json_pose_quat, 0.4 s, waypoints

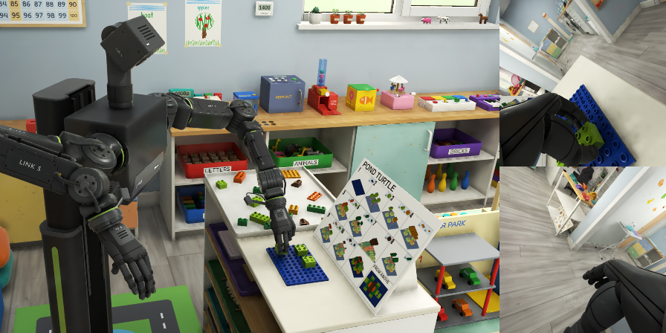R 278 -442 272, -1 0 -100, 92 -39 -1, 81, tips 13 -10 103, 18 89 104, 3 90 105, -11 90 102, -24 88 86. L 479 146 37, 13 5 -99, -50 87 -2, 27, tips 13 -19 105, 20 -58 106, 5 -59 105, -8 -36 47, -18 -35 43. Base. Camera 675 -1260 910, -19 90 -40, 97 23 5
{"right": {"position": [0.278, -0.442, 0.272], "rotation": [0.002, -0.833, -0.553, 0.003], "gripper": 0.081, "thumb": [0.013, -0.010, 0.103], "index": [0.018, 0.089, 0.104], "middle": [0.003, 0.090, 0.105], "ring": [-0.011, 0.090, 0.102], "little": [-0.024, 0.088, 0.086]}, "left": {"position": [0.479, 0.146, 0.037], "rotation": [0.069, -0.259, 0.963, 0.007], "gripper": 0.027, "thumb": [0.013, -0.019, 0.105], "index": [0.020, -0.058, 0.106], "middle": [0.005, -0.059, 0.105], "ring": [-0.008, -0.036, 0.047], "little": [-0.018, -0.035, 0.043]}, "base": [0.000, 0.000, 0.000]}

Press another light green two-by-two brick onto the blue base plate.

{"right": {"position": [0.278, -0.441, 0.272]}, "left": {"position": [0.480, 0.143, 0.034], "rotation": [0.066, -0.255, 0.965, 0.013], "gripper": 0.012, "thumb": [0.015, -0.035, 0.101], "index": [0.019, -0.050, 0.104], "middle": [0.004, -0.052, 0.102], "ring": [-0.008, -0.036, 0.046]}}
